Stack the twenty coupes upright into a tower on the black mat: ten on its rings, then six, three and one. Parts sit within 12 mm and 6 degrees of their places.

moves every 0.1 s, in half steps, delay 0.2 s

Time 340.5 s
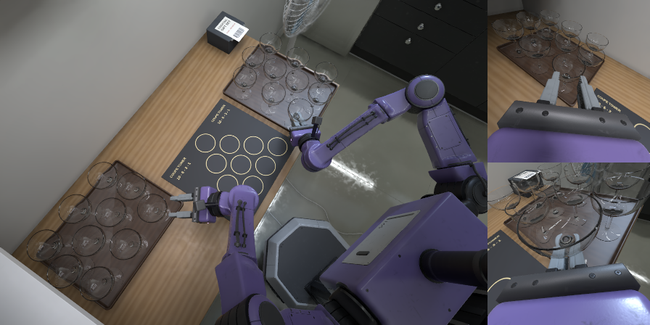C572 R556712365483543589598500519010e633653353 L457694279409542501501500600036e507611219

R372498457502452501500
R370498460499450502500
R369496462499450502500
R368496463499450502500
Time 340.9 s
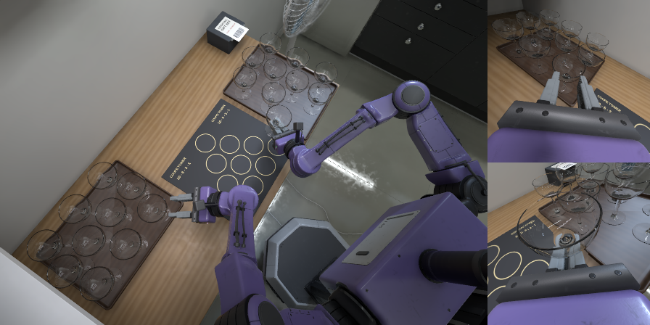C572 R535711358463542583591499542010e624656351 L457694279409542501501500600036e507611219

R366496462502450501500
R365494464500452503500
R365492464500452503500
R368488463499452502500
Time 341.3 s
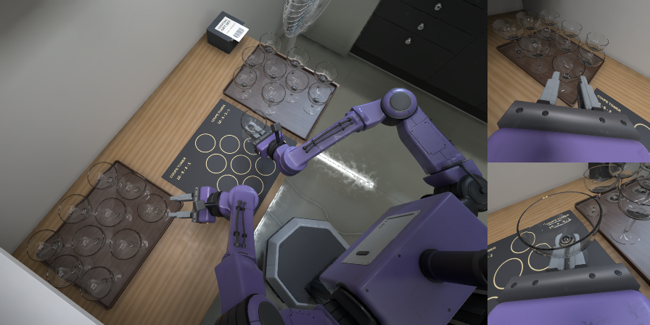C572 R513711352442543569576499565010e619662348 L457694279409542501501500600036e507611219

R375486464500454500500
R385482466499458502500
R404484471499466502500
R424484475500474503500
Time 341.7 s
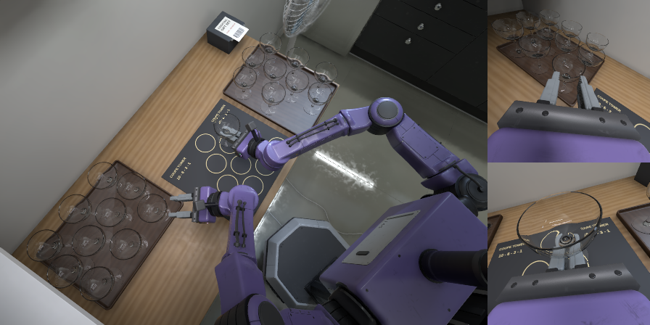C572 R491709346426543552557499582010e611667343 L457694279409542501501500600036e507611219

R449492484500482503500
R470498493
R488502499500494500500
hold
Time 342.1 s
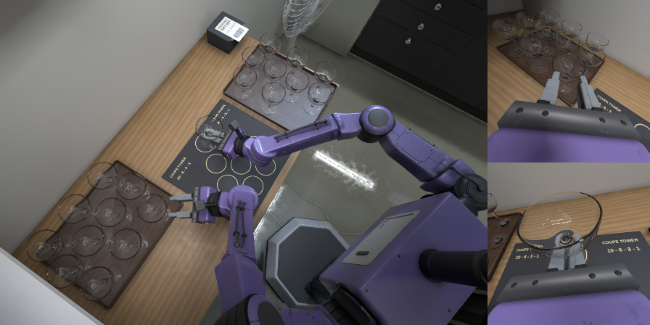C572 R478707343419542540545500589010e604669337 L457694279409543501501500600036e507611219

hold
hold
R493510502 L498532499
R488522506 L493566500499498502500
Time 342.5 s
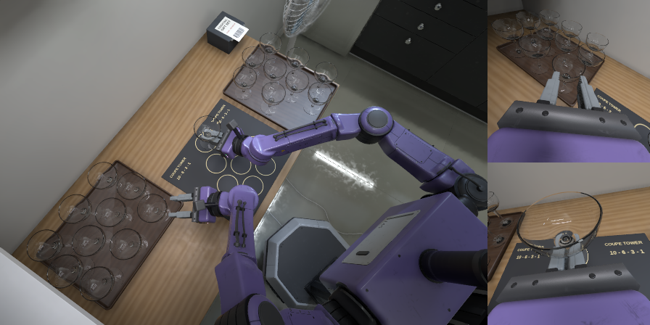C572 R477708343418543539543500590010e603669337 L457694279409542501501500600036e507611219

R481534508 L474598501
R479540512 L452608501
R480538510 L431594498
R484532508 L420572497e465558516
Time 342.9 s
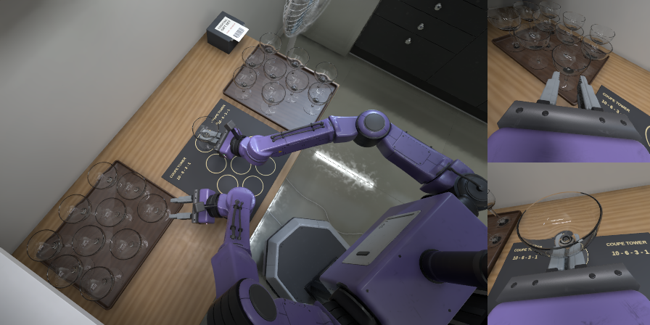C572 R475711344418543539543500590010e602671335 L455705279409542499500501600036e505616224

R489524504 L425546496e473544502
R492516504 L437530498e480532497
L456516499e486520495
R497504500 L468508499e490512493
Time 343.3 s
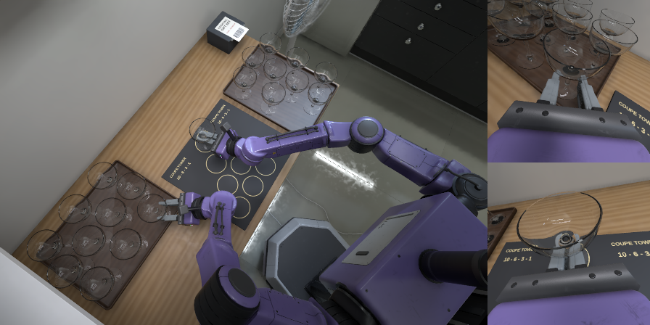C572 R472717345418543539543500590010e599675331 L443717279409542499499501600036e499626229

L483502500e495506496
Le498502496
hold
R500500500500500500526 L500500500500500500464
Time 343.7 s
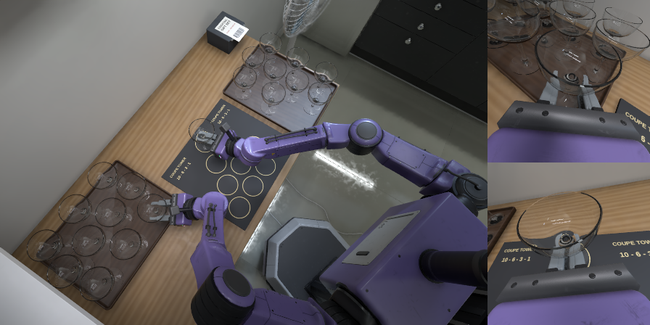C572 R472717345418542539543500590010e598676330 L437718279409542500500501600036e497629228

hold
hold
R500500500
R503500500 L500498500
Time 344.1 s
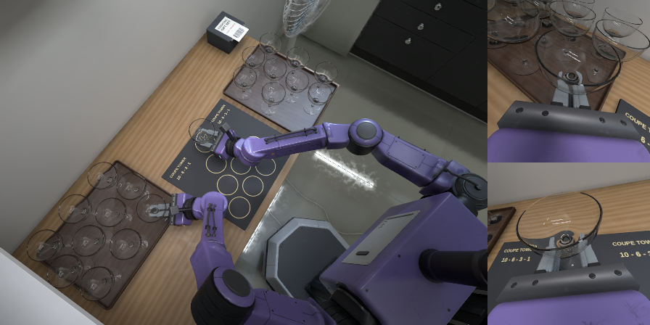C572 R472718345418542539543500590036e598676330 L437718279409542500500500600010e497629228

R510496497 L502494501
R519492492 L504486501
R538486483 L510474503
R556478475 L520466507
R580470470500506500500e555478556 L534460515502502501500
